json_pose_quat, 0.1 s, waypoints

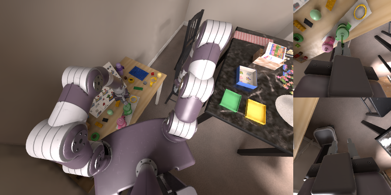R 334 -386 249, 1 0 -100, 0 -100 0, 35. L 380 27 225, -1 0 -100, 0 -100 0, 8. Base. Camera 2 -22 938, 44 -15 -89, -32 -95 0
{"right": {"position": [0.334, -0.386, 0.249], "rotation": [0.002, 1.000, 0.000, 0.004], "gripper": 0.035}, "left": {"position": [0.380, 0.027, 0.225], "rotation": [0.002, -1.000, 0.002, 0.007], "gripper": 0.008}, "base": [0.000, 0.000, 0.000]}

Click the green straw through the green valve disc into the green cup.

{"right": {"position": [0.334, -0.386, 0.248]}, "left": {"position": [0.381, 0.027, 0.204], "rotation": [-0.004, -1.000, -0.001, 0.001], "gripper": 0.000}}
